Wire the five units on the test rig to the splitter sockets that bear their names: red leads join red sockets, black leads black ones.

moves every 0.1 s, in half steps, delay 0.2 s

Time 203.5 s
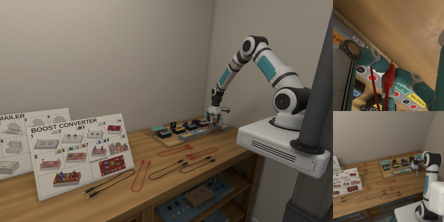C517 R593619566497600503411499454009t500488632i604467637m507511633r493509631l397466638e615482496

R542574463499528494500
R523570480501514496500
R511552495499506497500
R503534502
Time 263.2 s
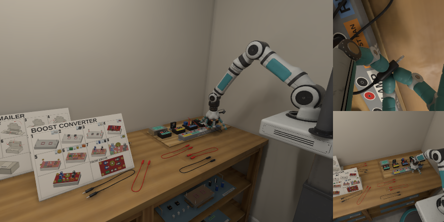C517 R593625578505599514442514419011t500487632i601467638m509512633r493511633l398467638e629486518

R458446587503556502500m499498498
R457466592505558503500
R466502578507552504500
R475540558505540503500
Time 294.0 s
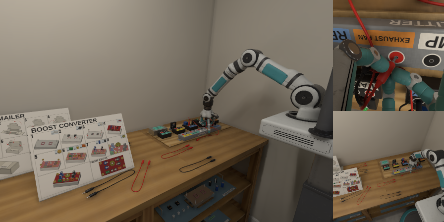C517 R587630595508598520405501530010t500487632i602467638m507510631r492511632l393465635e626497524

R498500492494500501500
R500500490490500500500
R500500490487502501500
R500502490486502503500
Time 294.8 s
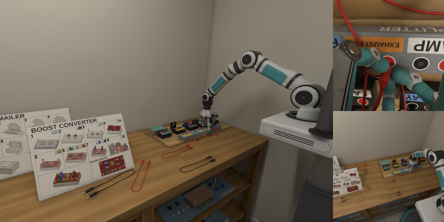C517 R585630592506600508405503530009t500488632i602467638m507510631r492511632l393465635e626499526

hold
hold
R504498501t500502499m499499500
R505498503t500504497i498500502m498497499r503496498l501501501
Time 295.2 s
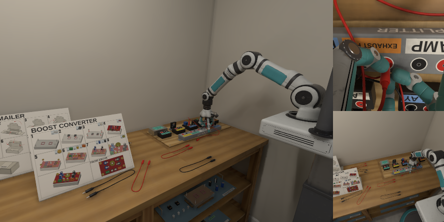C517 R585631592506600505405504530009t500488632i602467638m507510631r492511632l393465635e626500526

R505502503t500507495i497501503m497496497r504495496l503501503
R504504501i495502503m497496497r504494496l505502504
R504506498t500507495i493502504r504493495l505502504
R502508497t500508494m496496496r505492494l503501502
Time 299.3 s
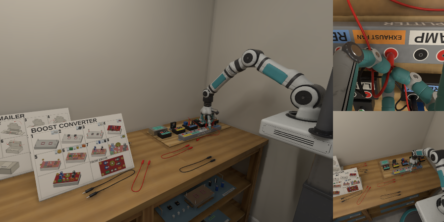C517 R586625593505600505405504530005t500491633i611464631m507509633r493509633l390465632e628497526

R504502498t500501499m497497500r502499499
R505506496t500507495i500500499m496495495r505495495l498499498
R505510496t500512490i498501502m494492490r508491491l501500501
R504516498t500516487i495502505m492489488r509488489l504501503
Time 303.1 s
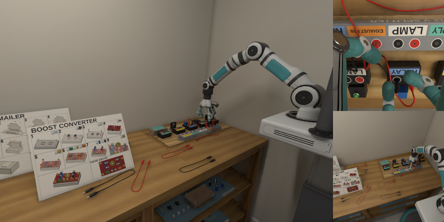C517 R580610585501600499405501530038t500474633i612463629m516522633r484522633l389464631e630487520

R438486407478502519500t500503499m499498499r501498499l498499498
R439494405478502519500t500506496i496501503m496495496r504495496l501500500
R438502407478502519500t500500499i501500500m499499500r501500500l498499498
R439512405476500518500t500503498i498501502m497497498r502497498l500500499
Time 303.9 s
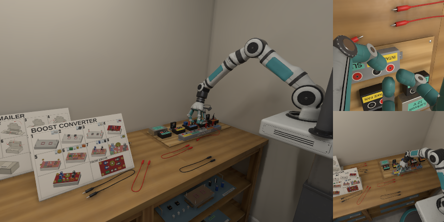C517 R552610544477592469407488534021t500482632i611464630m511515632r489515632l391464633e623484510

R475564462490500508500
R490568483
R501556496
R504540498
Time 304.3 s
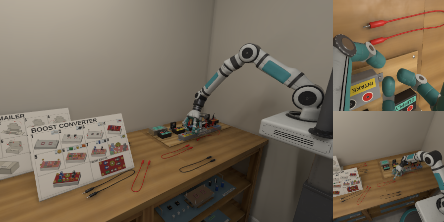C517 R544621532471587460408485536023t500480633i612463629m511516633r489516633l390464632e616491511

R503522499501500503500
R503510499
hold
hold
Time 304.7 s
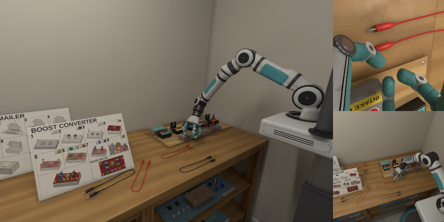C517 R544629532470587460408485536023t500480633i612463629m511516633r489516633l390464632e613497513

R503498499
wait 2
R507498497
R509498494
R513498487
R520498482
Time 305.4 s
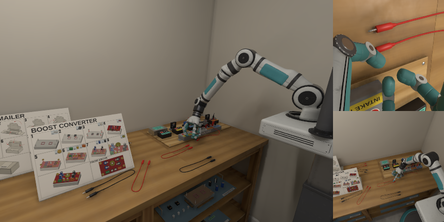C517 R545630531470587460408484536023t500480633i612463629m511516633r489516633l390464632e613497513

R523498480
R523498480
R522496479
R522498479
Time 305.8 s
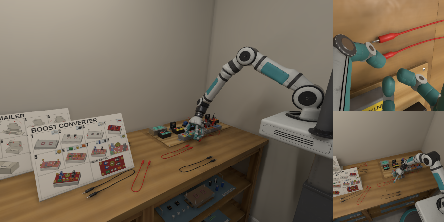C517 R548630528469587460408484536023t500480633i612463629m511516633r489516633l390464632e614495512

R522498479
R521498480
R516498487
R511496491
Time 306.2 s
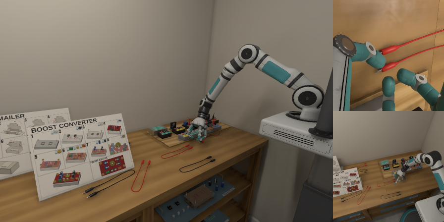C517 R552629523469587460408484536023t500480633i612463629m511516633r489516633l390464632e616492511

R508482496
R504470498
R503464499
R503466499
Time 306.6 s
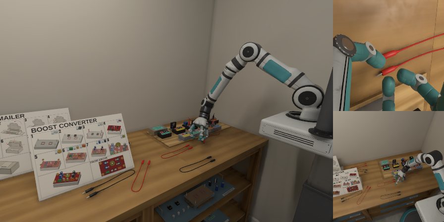C517 R554627522469587460408484536023t500480633i612463629m511516633r489516633l390464632e617489509

R503476499
hold
hold
hold
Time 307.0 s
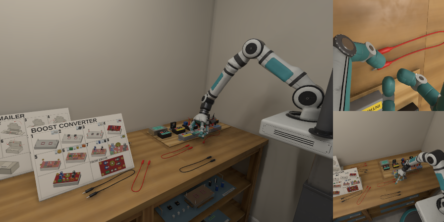C517 R554622522470587460408484536023t500480633i612463629m511516633r489516633l390464632e619485508

R510502510506502495500t500501500m500499500l498499498
R521508519511504488500
R537520537523506477500
R553532553534508468500l496499496
R557538558538508465500
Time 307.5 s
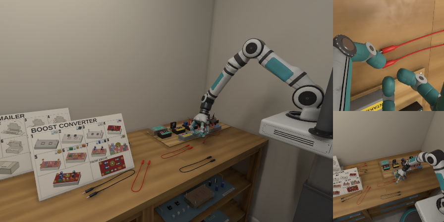C517 R556623524473589464408487537023t500481633i612463629m512515633r489516633l391464632e619485507

R554542556537508467500
R540536544531508475500
R526526530521506483500l497499497
R514514515511502491500
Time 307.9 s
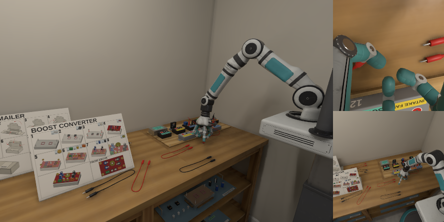C517 R567631536494599489409499541022t500481633i612463629m511515632r489516633l390464632e617486506

R507504504
R504498501503500499500l496499496
hold
hold
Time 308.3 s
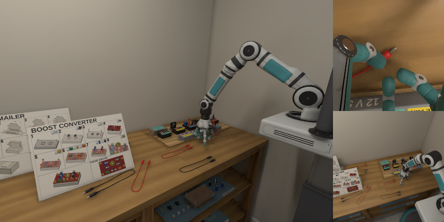C517 R571635541501600499410502543022t500481633i612463629m511515632r489516633l390464632e615488506

R505516503500492500500
R509532508500486500500
R510538507500486500500
R507532504500490500500
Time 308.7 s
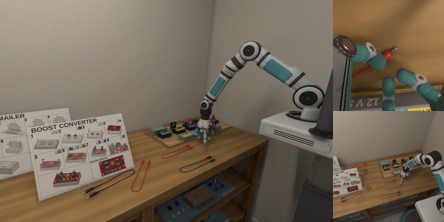C517 R571636541501600499409502541022t500481633i612463629m511515632r489516633l389464631e615489507

R506522502500494500500
R504512501
R503504499
hold
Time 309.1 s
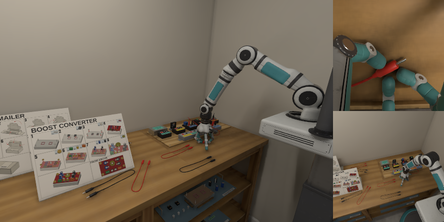C517 R572644542502600499406502534022t500481633i612463629m511515632r489516633l389464631e613494509

Rt500502500m499499500r501499500l498499498
Rt500505500m497497500r503496500
hold
Rt500505500m497497501
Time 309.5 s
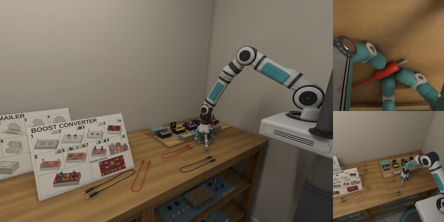C517 R572644542502600499406502533021t500482633i612463629m511514632r489515632l389464631e613494510

Rt500505500m497497500r503497500
Rt500499500m500501500r503497500
Rt500501499m500500499r500499500
Rt500502498i498501502m499498499r500499499l501500500
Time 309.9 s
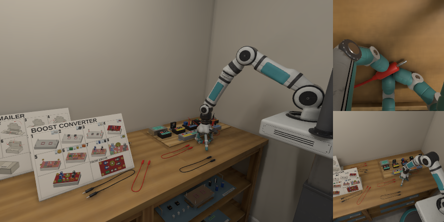C517 R572644542502600499406502533012t500487633i612463629m508511633r492511633l389464631e613494509

Ri497501503m499498499l502501502
Ri496501504l503501503
Ri495501504
Ri494502505l502500501
Ri494502505
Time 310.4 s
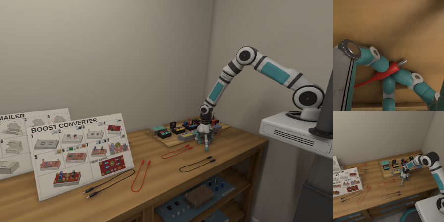C517 R572644542502600499406502533011t500487632i610464631m508511632r492511632l391465633e613494510

hold
R503496499i495502504l504502503
R503490499i496501503l506502504
R503474499
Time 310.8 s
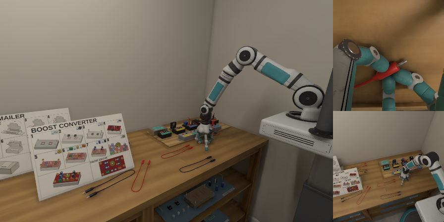C517 R572644542502600499406502533011t500487632i607465634m508511632r492511632l393465634e613494510

R503452502502498501500i497501502
R506424509502490501500
R511404520503478499500
R516396533504460498500
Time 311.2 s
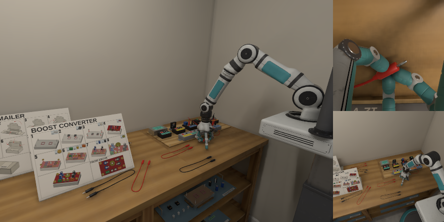C517 R572639542502600500406502533011t500487632i603466637m508511632r492511632l398467637e615490508

R520400545504444498500
R526416554503432495500
R529438561504424493500
R530474566507418493500r499498499l500500501
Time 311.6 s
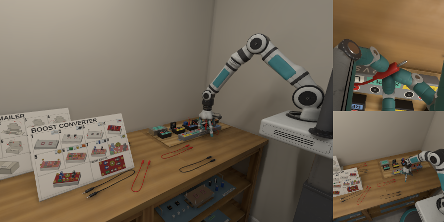C517 R575618549502600503400502506011t500487632i602467638m508511632r492511632l398467637e624478504

R530506569507416493500
R530532566507418490500
R526546561505424489500
R520562542503444492500l499500499
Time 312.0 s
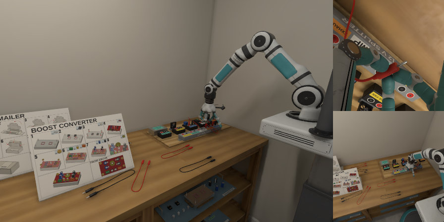C517 R581612563503600509414507449011t500487632i602467638m508511632r491511632l397467638e629476507

R514572526503466495500
R508564513504484498500
R503546502r500499499l501500500
R502534497
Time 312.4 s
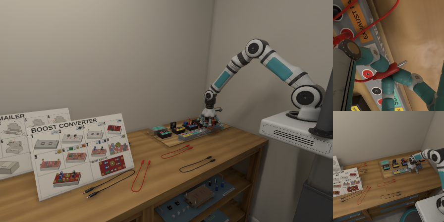C517 R585625573505599513443513419011t500487632i602467638m508512632r491511632l398467638e626486515

R502528497
R503522499
R503516499
R504514498
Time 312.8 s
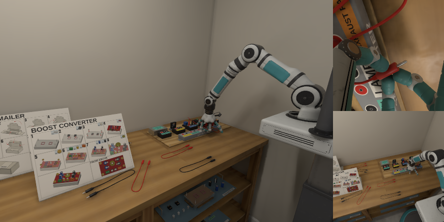C517 R585634574505599514445514418012t500487632i602467638m508512632r491511632l399467638e623491518

R505518496
R506524495498500499500t500502499m500498499r499501502
R507526493r500501502
R510520492
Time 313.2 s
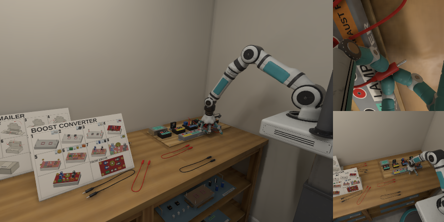C517 R584635573504599514445514418010t500486633i602467638m508511632r492509629l399467638e623492518

R505494496
R507462493m499499499r500498499
R509436494
R504414508500508500500
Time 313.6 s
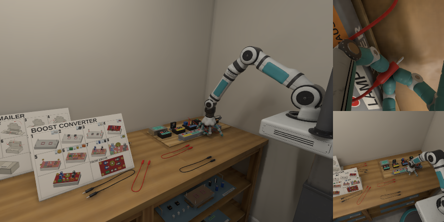C517 R585638572504599513445513417011t500487632i602467638m508511632r493511632l399467638e623493519

R498404528502518501500
R491410557502532501500
R485426582503546502500
R482448601505556503500
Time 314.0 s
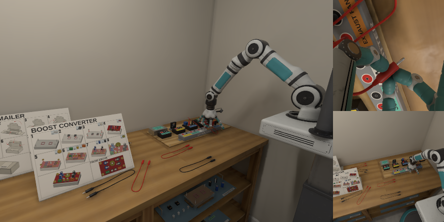C517 R586622574505599514440514421011t500487633i602467638m508512632r492511631l399467638e627484514

R482470609505558503500
R485506594505550503500t500501500m499499500
R489540570505540503500
R496574538503524502500
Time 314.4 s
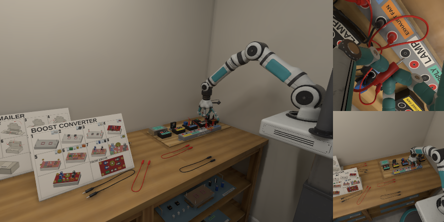C517 R581610594508599514415514450011t500487633i602467638m508512632r492511631l399467638e628489520

R500592514
R502580501
R501556498
R501536498t500503498m500498499r501499500
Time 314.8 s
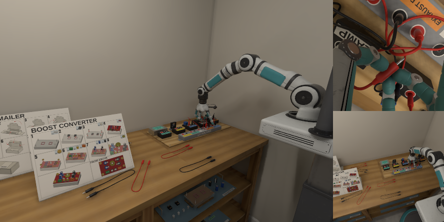C517 R580624605510599514406514468011t500486633i602467638m507512633r492511631l399467638e624505528

R504526493
R507512490
R507502486
R510492482
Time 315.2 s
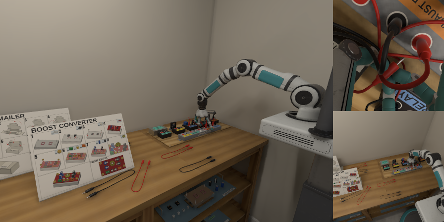C517 R580634604510599514407514467011t500487633i602467638m508512633r492511632l399467638e623511529

R508488481
R508488481
R508490484
R506484492
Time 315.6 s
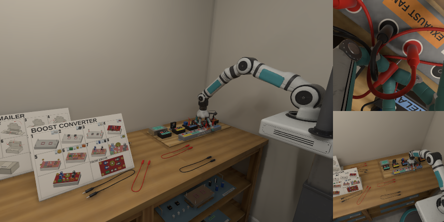C517 R581633601509599514407514467011t500487633i602467638m507512633r493511632l399467638e623507528

R504476498
R503464499
R503454499
R503432502
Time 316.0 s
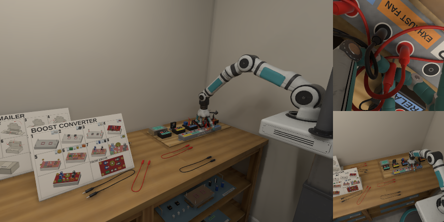C517 R582630599509599514407514467010t500488632i602467638m508512633r493510632l399467638e624504527

R506412509500496500500
R519416530498482503500
R533440554496468507500
R548468583494454508500
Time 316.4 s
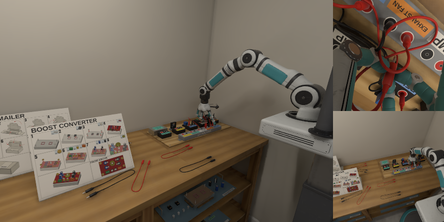C517 R582617600509598515407514466010t500488632i602467638m508512633r493510632l399467638e626496524

R555488600496442509500
R558498607498436511500
R559496605501436513500
R555498598504442512500
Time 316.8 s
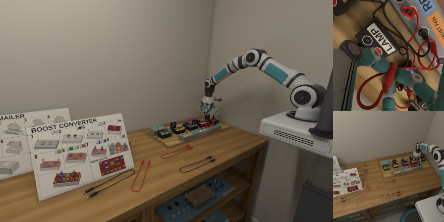C517 R590608616499599512422507438010t500488632i602467638m508512633r493510632l399467638e634497530

R550500590505446511500
R539510570504456508500
R530524552504468508500
R517538528504482505500
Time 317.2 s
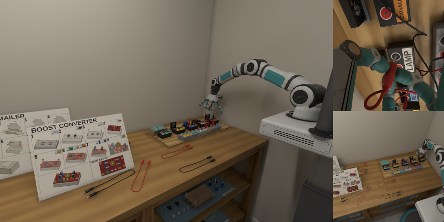C517 R601608638486599510455503411010t500488632i602467638m508511633r493510632l399467638e643512541

R508550510
R500552500
R499552497
R499540497502500501500
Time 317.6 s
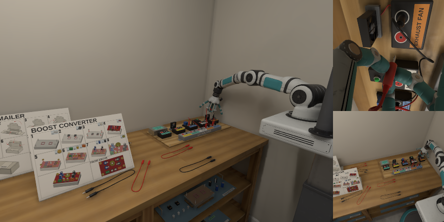C517 R605616645481598509470503405010t500488632i602467638m508511633r493510632l399467638e646528546

R501528496
R502512497
hold
hold
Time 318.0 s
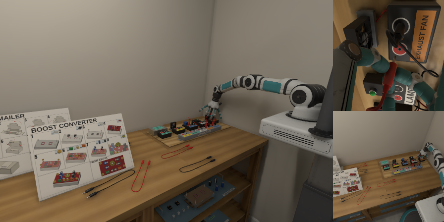C517 R605626645481598510470503405010t500488632i602467638m508511633r493510632l399467638e646534546

hold
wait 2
R499496494
hold
hold
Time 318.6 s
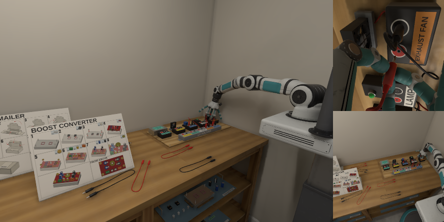C517 R605626645481598510469503405010t500488632i602467638m508511633r493510632l399467638e646534546

hold
R502506494503490495500
R501510491507482490500
R498512489508478488500
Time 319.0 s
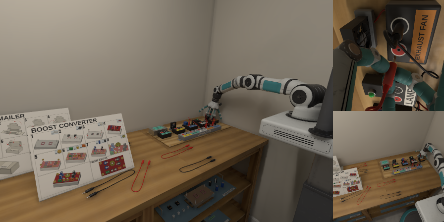C517 R605626645481598510470504405010t500488632i602467638m508511633r493510632l399467638e646534546

R500512490508480488500
R502512494504486493500
R505510496
R506506499
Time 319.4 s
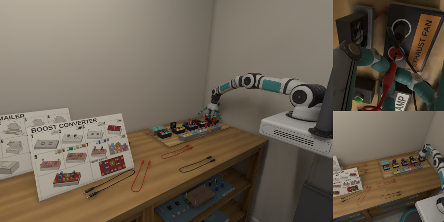C517 R604630643488598513485511402010t500488632i602467638m508511633r493510632l399467638e644532545

R504502498
R504500498
R505500496
R507500497
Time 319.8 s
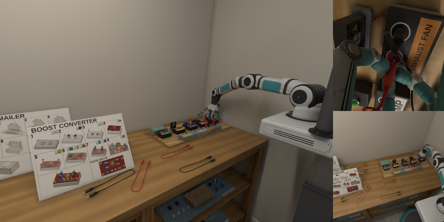C517 R605631644488598512487511401010t500488632i602467638m508511633r493510632l399467638e644533545

R508498498503500499500
R509498501
R509498501503502499500
R507500500503502499500
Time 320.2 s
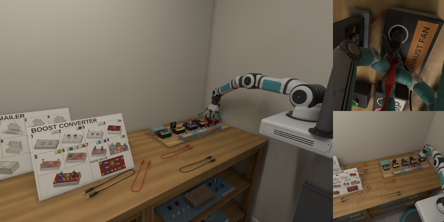C517 R606631644488598514487512402010t500488632i602467638m508512633r493510632l399467638e644532545

R504498501503500499500
hold
hold
hold
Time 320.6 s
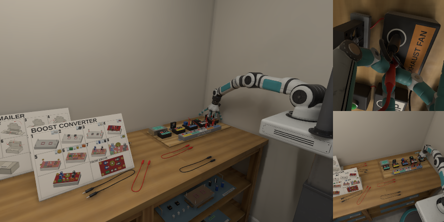C517 R607631644488598515486513402010t500488632i602467638m508512632r493510632l399467638e645530545

R502498501t500504497m497495497r502497498l499500500
R501500503t500509494i499501501m495492494r504494495l501501501
R501502503t500512490i495502503m493489491r506491492l505502503
R500504500i494502504l506502504
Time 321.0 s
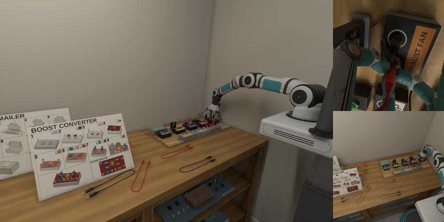C517 R607631645488598515486513402008t500489632i602467638m507511632r493509631l398467638e645531545

R501506498t500511491i493502504l507502504
R501508498i494502504l506502504
R501508498i495501503l507502503
R501510498i496501502l505502503
